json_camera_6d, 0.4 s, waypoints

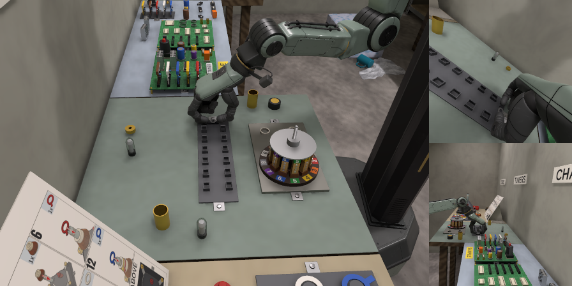R -6 -57 913, -3 75 66, -100 1 -5, 9, tips 23 36 128, 24 76 130, 8 53 90, -13 49 80. Camera 572, 1 -75 -66
{"arm": {"position": [-0.006, -0.057, 0.913], "rotation": [0.046, 0.660, -0.750, -0.999, 0.009, -0.054], "gripper": 0.009, "thumb": [0.023, 0.036, 0.128], "index": [0.024, 0.076, 0.130], "middle": [0.008, 0.053, 0.090], "ring": [-0.013, 0.049, 0.080]}}

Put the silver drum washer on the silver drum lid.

{"arm": {"position": [-0.006, -0.055, 0.914], "rotation": [0.046, 0.660, -0.750, -0.999, 0.009, -0.053], "gripper": 0.002, "thumb": [0.022, 0.041, 0.128], "index": [0.025, 0.070, 0.131], "middle": [0.008, 0.053, 0.090], "ring": [-0.013, 0.049, 0.080]}}
